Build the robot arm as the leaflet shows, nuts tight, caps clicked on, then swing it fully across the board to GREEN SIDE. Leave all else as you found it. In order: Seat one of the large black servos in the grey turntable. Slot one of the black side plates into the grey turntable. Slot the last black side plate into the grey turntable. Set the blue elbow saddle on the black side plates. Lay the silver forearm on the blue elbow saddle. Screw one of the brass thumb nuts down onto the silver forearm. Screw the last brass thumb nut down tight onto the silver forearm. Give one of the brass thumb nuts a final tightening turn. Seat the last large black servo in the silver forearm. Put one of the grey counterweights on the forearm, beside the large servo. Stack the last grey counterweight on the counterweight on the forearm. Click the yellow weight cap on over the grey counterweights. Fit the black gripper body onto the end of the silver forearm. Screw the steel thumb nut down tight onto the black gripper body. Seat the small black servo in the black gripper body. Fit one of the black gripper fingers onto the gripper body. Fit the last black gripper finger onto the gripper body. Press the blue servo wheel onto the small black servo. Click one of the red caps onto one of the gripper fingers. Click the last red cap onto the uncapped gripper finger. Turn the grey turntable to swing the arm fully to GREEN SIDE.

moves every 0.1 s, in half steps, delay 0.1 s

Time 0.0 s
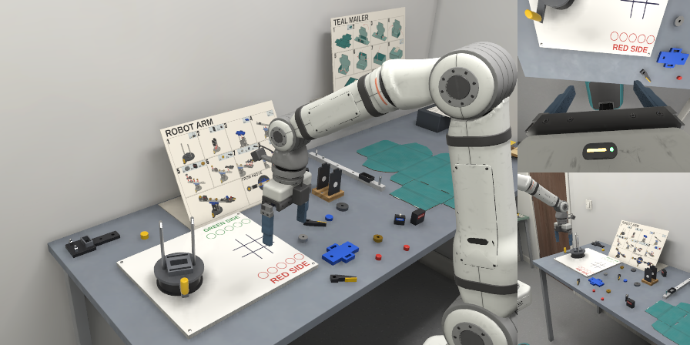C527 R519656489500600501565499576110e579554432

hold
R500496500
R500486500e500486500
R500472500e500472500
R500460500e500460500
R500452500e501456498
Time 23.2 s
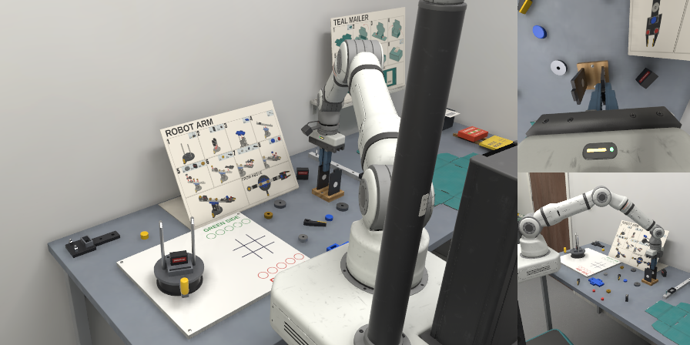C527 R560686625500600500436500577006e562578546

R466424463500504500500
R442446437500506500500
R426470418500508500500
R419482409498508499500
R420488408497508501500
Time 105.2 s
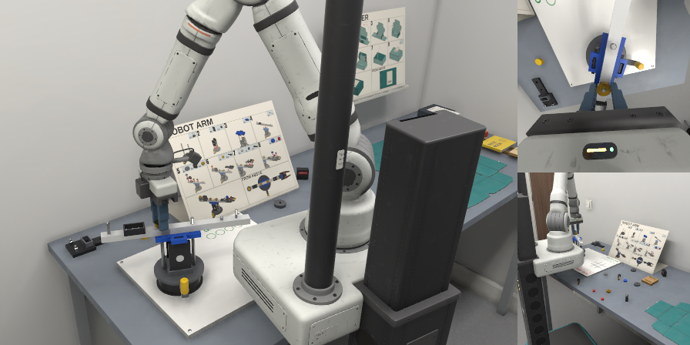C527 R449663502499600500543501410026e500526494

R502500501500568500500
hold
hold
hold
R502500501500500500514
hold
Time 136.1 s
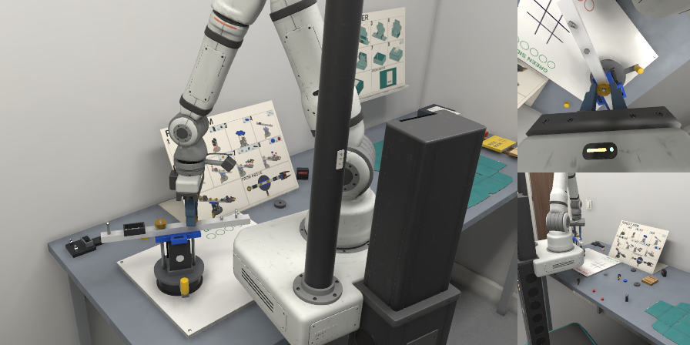C527 R466663507499600500495500400024e509522496

R502500501501500498510
hold
R502500501500498500500
R500500500
R500500500500474500500
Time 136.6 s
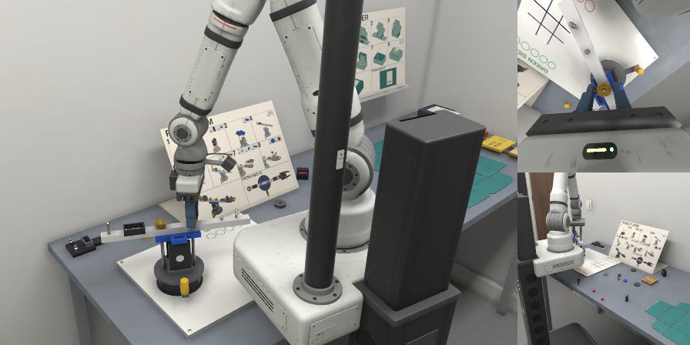C527 R466663507499600501496501400034e509522496

R500500500500432500500
R500500500500400500500
R500500500500388500500
R501500498500386500500
R501500498500386500500
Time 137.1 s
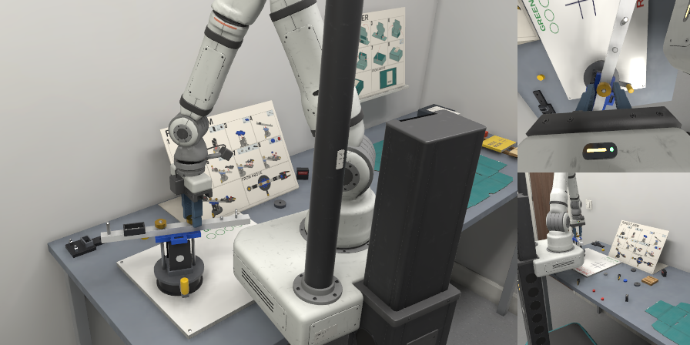C527 R466663507499600501564501423034e509522496

R500500500497386501500
R500500500498388499500
R500500500500388500500
R498498499499386502500
R500498500499386502500
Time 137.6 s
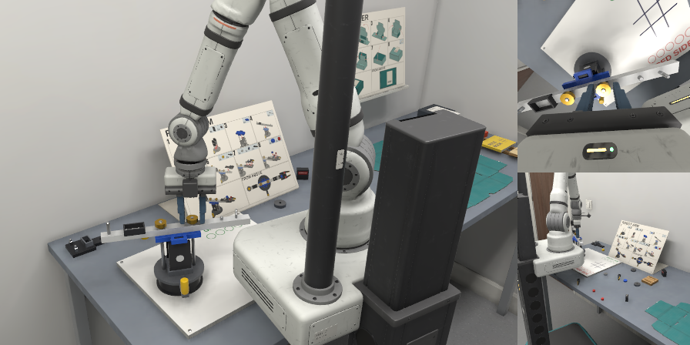C527 R466663507499600500599501517034e509522496

R500500500500388500500
R500500500500388500500
R500500500500386500500
R500500500500386500500
R500500500500386500500
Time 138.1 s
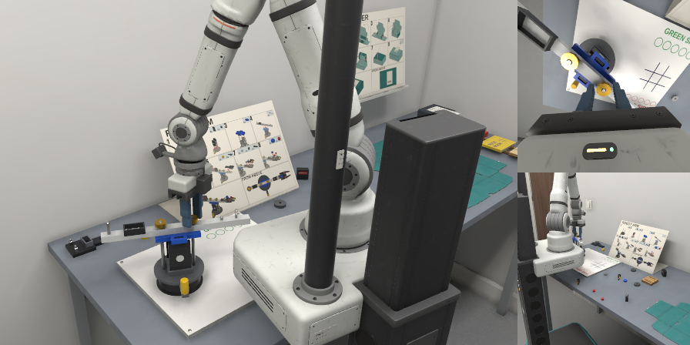C527 R466663507500600499535501594034e509522496

R500500500500386500500
R502500501499388502500
R500500500499388502500
R500500500500386500500
R500500500500386500500
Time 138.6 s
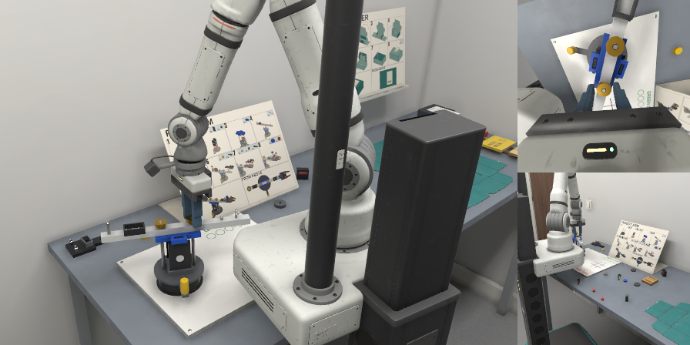C527 R466663507500600499437500578034e509522496

R500500500500388500500
R500498500500388500500
R500498500500386500500
R500500500499386502500
R500500500499388502500
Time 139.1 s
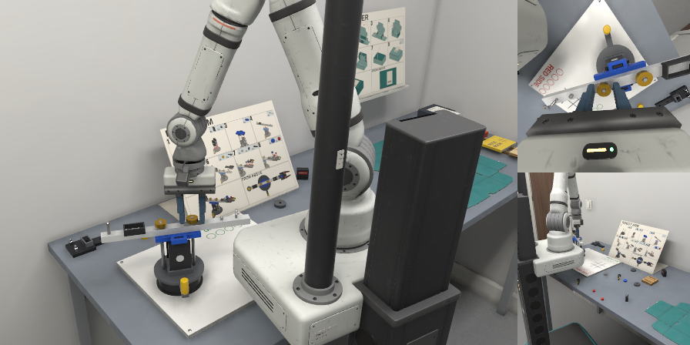C527 R466663507500600500401501485034e509522496

R500500500499388502500
R500500500500386500500
R500500500500412500500
R500500500500456500500
hold
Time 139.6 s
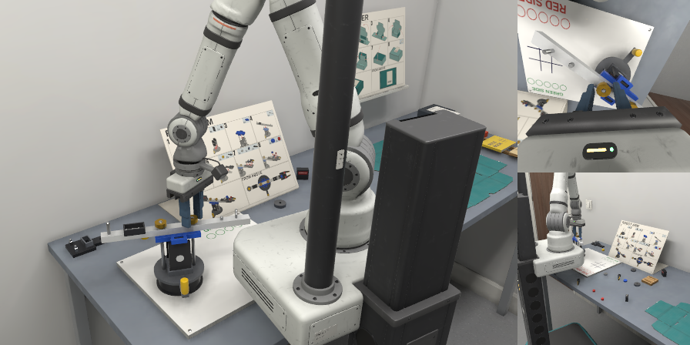C527 R466663507500600501451500413034e509522496

hold
R500498500500500500466
hold
hold
hold
hold
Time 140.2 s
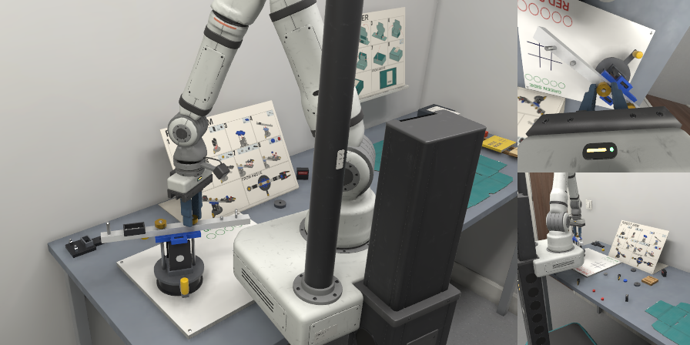C527 R466663507500600501453501412026e509522496

hold
R500500500500508500500
R500500500500548500500
R500500500500588500500
R500500500500608500500
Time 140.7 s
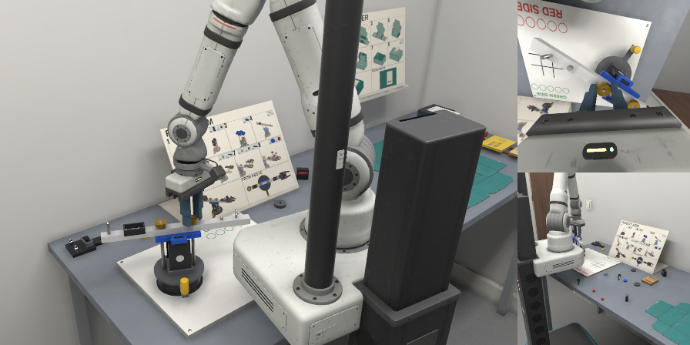C527 R466663507500600500434500425026e509522496

R500500500500612500500
R502500501500614500500
R502500501501614498500
R502500501501614498500
R502500501501614498500
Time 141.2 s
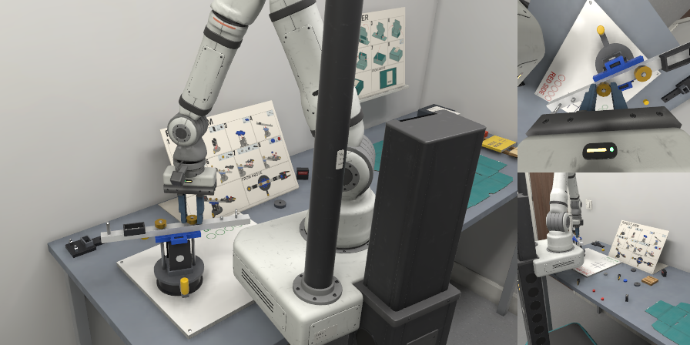C527 R466663507500600500402500519026e509522496

R502500501501612498500
R502500501501612498500
R502500501499614497500
R502502501499614497500
R502500501500612500500
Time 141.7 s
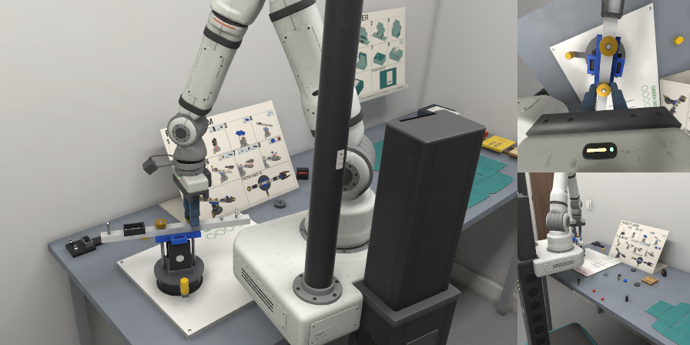C527 R466663507500600500467500594026e509522496

R503500499500612500500
R503500499501614498500
R503502499499614497500
R503502499498612499500
R501502498500612500500
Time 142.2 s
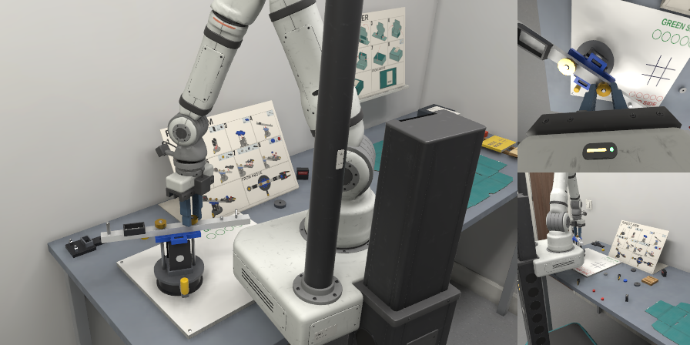C527 R466663507499600499564501577026e509522496

R501502498500614500500
R501502498500614500500
R501502498501614498500
R501502498499612497500
R501502498498612499500
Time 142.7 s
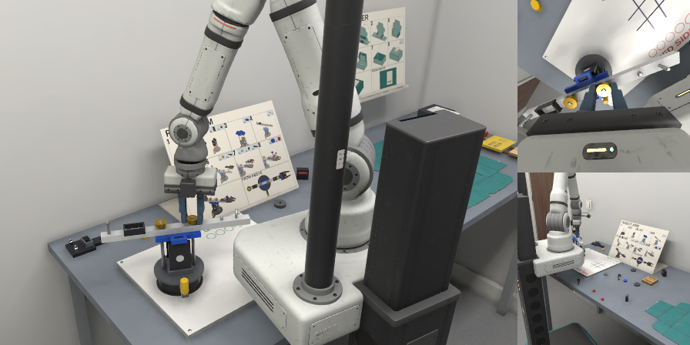C527 R466663507499600500599501483026e509522496

R500502500500614500500
R500502500500614500500
R500502500500612500500
R500502500501612498500
R500502500501606498500
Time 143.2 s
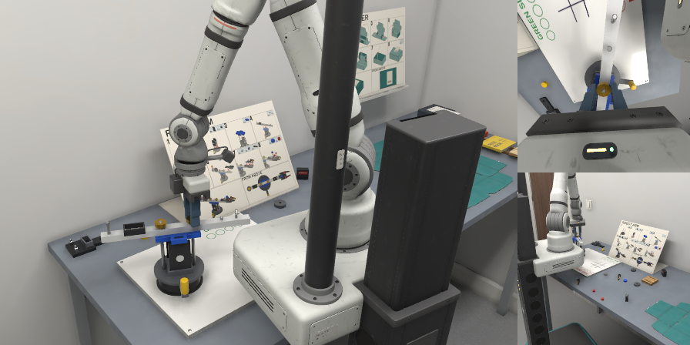C527 R466663507499600500536501407026e509522496

R500500500500568500500
R500500500500526500500
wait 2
R500500500500500500510
R500500500500500500509
hold
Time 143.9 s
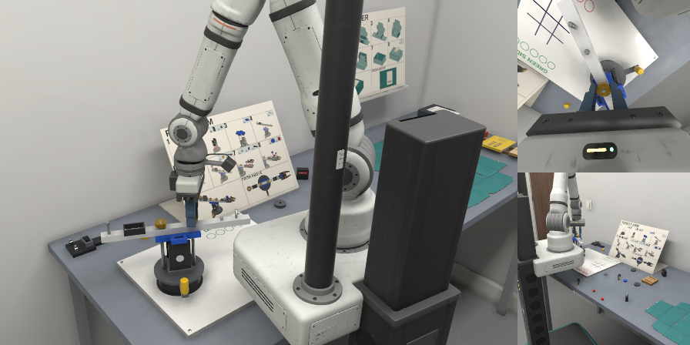C527 R466663507499600500495500400026e509522496

hold
R500500500500492500500
R500500500500452500500
R500500500500408500500
R500500500500388500500
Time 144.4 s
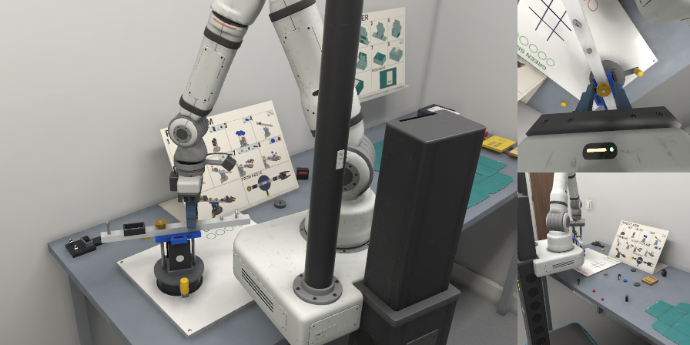C527 R466663507499600500510500400035e509522496

R500500500499384502500
R500500500499384502500
R500500500500384500500
R500500500500384500500
R500500500500384500500
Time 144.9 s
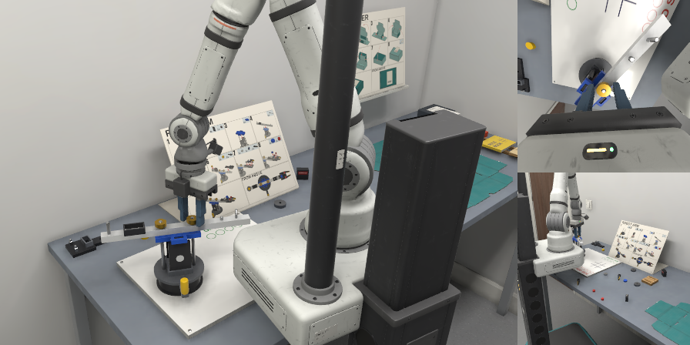C527 R466663507499600500591501459035e509522496

R500500500500384500500
R501500498500384500500
R500500500500384500500
R500498500500384500500
R500498500500384500500
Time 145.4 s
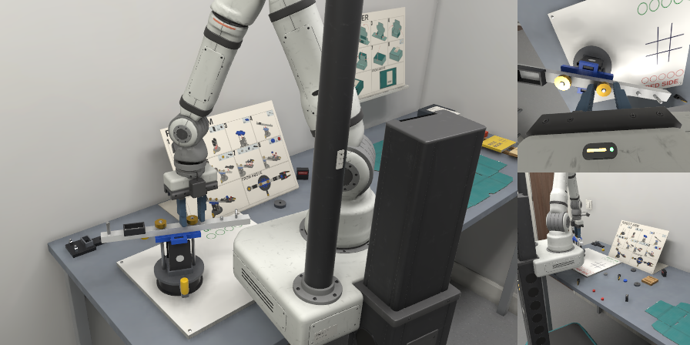C527 R466663507499600500580501560035e509522496

R500500500500384500500
R500500500500384500500
R500500500500384500500
R500500500500384500500
R500500500500384500500
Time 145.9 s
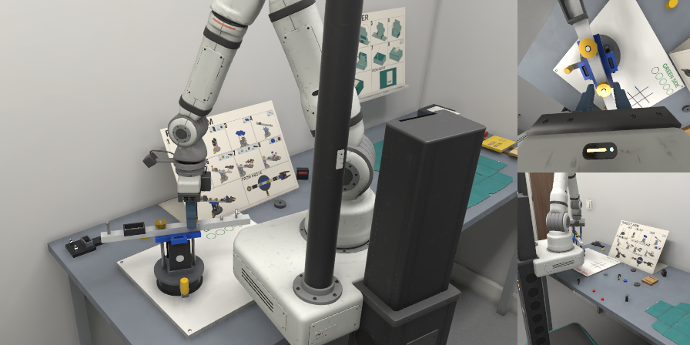C527 R466663507500600500486500599035e509522496

R500500500500384500500
R502500501500384500500
R502500501500384500500
R500500500500384500500
R500500500500384500500
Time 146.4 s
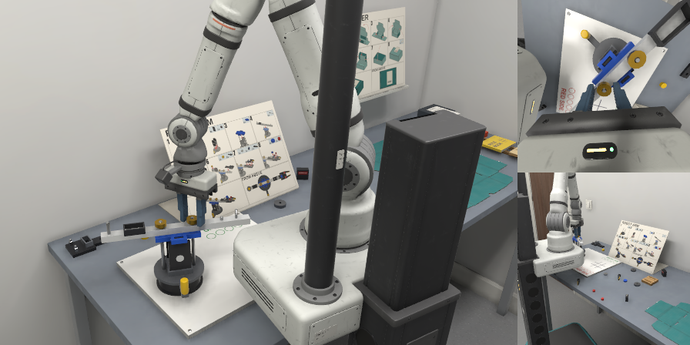C527 R467663507500600500407500536035e509522496

R500500500500392500500
R500498500498432499500
R500498500498474499500
hold
hold
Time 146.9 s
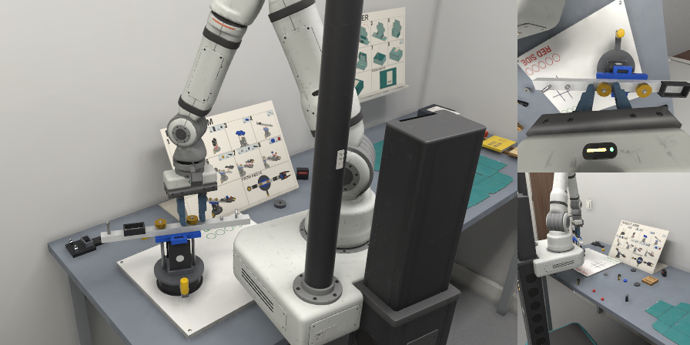C527 R466663507501600500407501464035e508522496

R500500500499502502465
hold
R500500500500500500500
hold
hold
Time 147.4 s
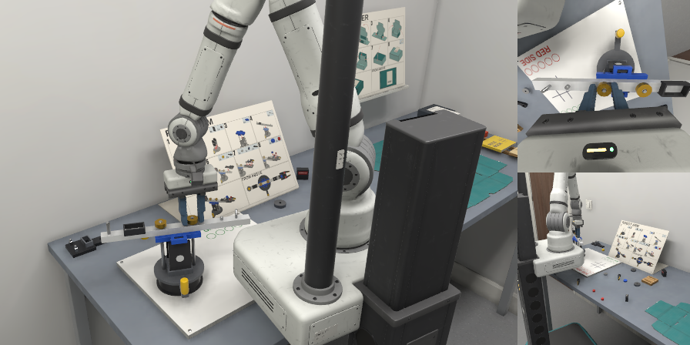C527 R466663507500600500407500464025e509522496

hold
R502500501500508500500
R502500501500546500500
R502500501500588500500
R500500500501608498500
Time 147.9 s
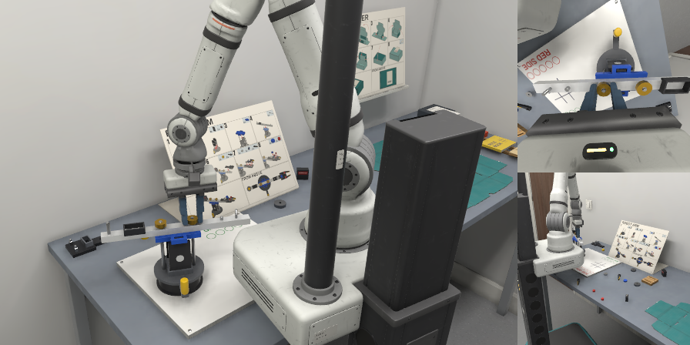C527 R466663507500600500403500477024e509522496

R500500500501612498500
R500500500501612498500
R500500500501612498500
R500500500501614498500
R500500500501614498500
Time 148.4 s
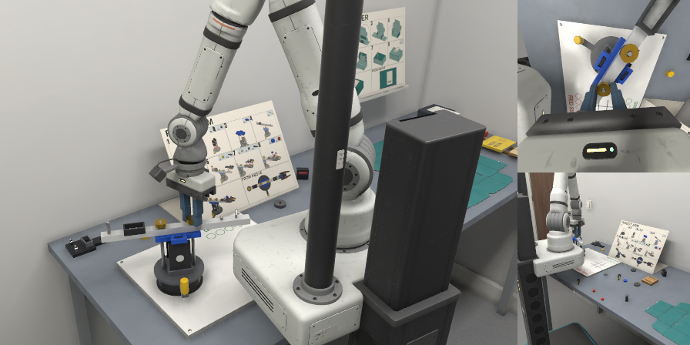C527 R466663507500600500429500570024e509522496

R500500500501612498500
R500500500501612498500
R500500500500612500500
R500500500500614500500
R500500500500614500500
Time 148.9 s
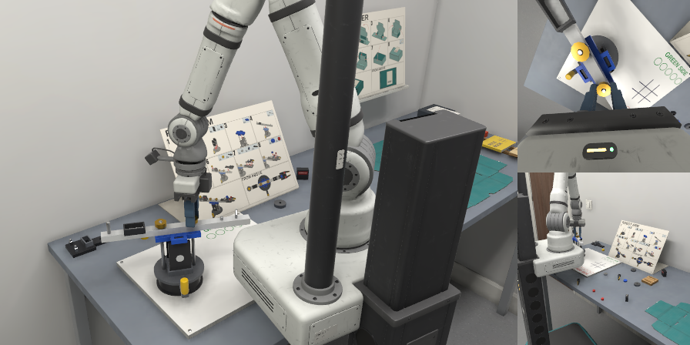C527 R466663507500600500524501597024e509522496

R500500500500606500500
R500500500500568500500
R500500500498528499500
hold
hold
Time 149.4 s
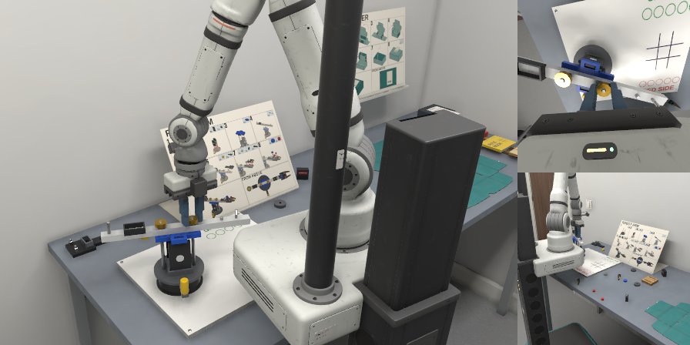C527 R466663507499600499581501559025e509522496

R500500500500542500500
R500500500501580498500
R500500500501596498500
R500500500500596500500
R500500500502596501500
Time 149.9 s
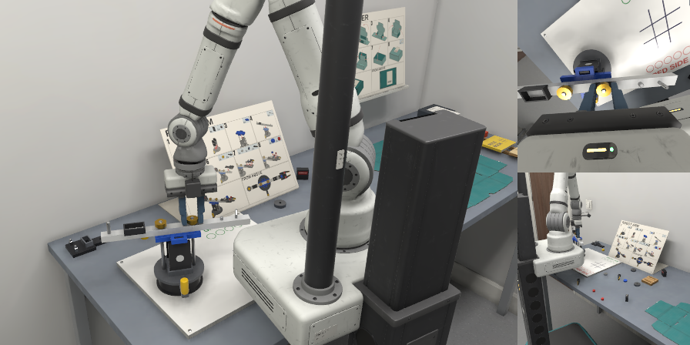C527 R466663507500600499599500517027e508522496

R500500500500590500500
R500500500500558500500
hold
hold
hold
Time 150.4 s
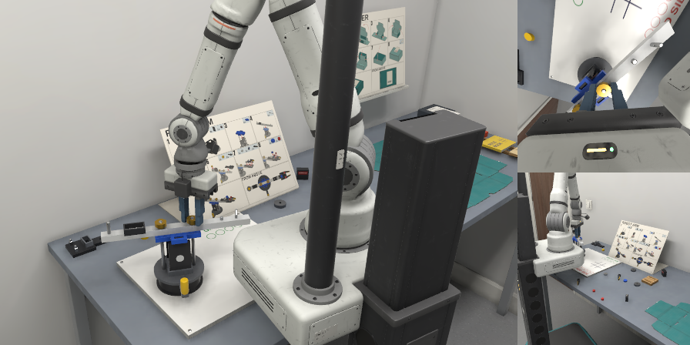C527 R466663507499600500591501459026e509522496

R500500500500502500512
hold
hold
hold
hold
hold
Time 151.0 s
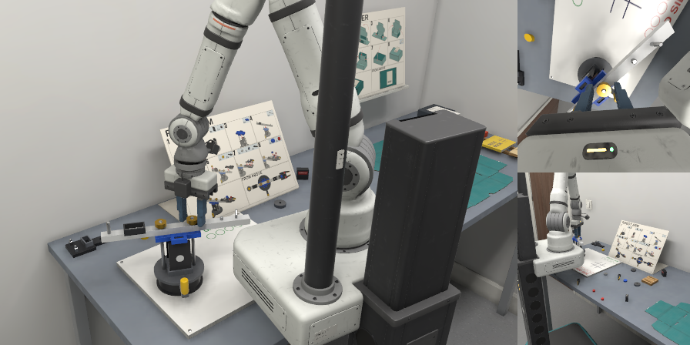C527 R466663507499600500591501458038e509522496

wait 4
R500498500
hold
R500488500
R500472500
R498462499500488500500
R497462498500468500500
R494470499500450500500
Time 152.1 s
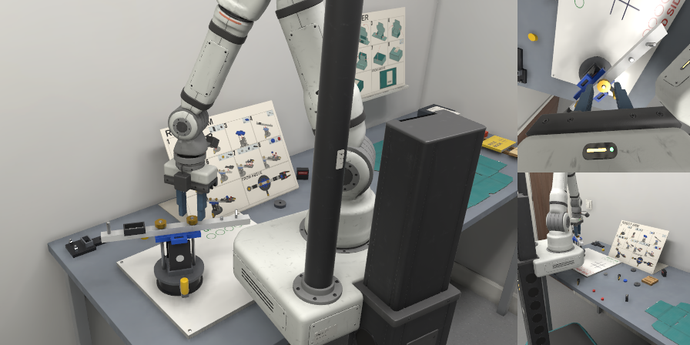C527 R466658507499600500592501461038e514520495

R490476497500438500500
R489484496500432500500
R486488496500430500500
R483492497500432500500
R483496497500432500500
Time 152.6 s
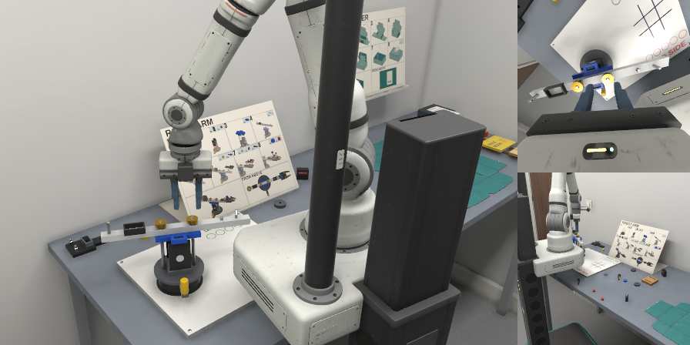C527 R464652506499600500599501515038e518519493

R486498496500432500500
R484500495500432500500
R484500495500432500500
R486502496500432500500
R486500496500432500500
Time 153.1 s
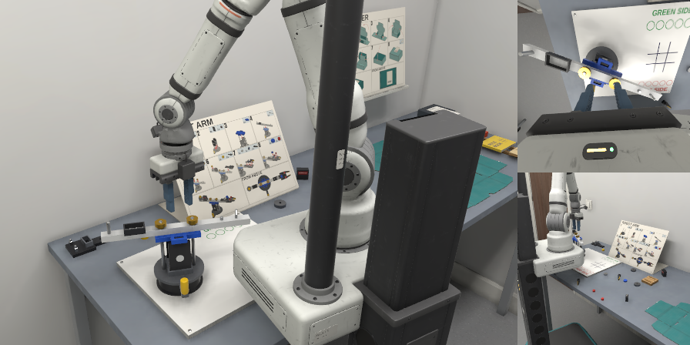C527 R459652505500600500571500571038e515519493

R486500496500432500500
R486502496500432500500
R486502496500432500500
R484502495500432500500
R484502495500430500500
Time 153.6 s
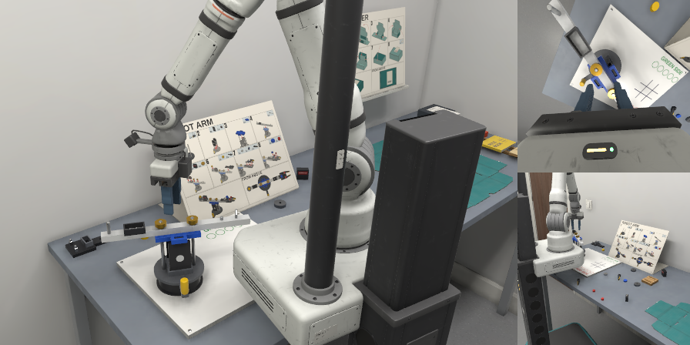C527 R456652504500600500515500599038e512521493

R483504497498430499500
R483504497497432501500
R483508497499432502500
R486512496502432501500
R488522497500438500500
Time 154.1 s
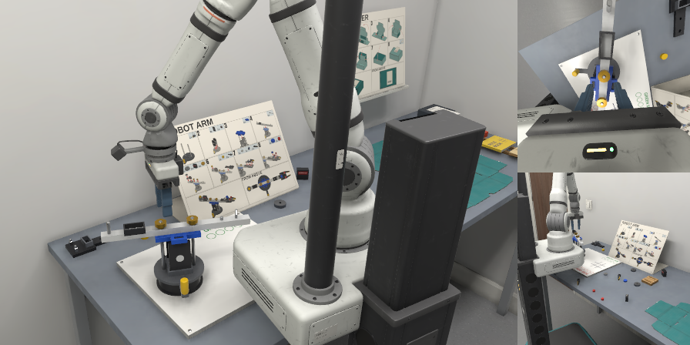C527 R451654503500600500453500588038e508522493

R490532497500450500500
R494536499500468500500
R498536499
R500526500
R502512501
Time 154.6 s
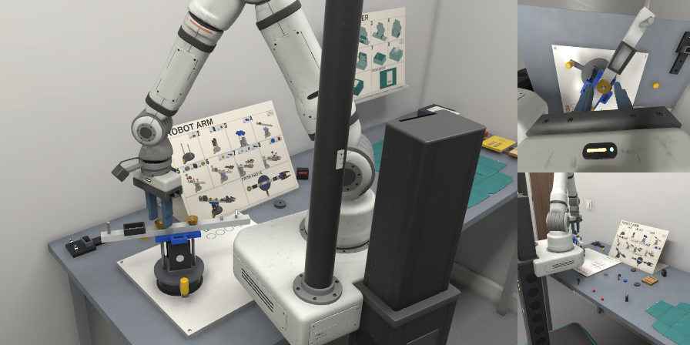C527 R449662503500600500424500565038e500526494

hold
hold
hold
R498500499501498503462
R499498497500506504500
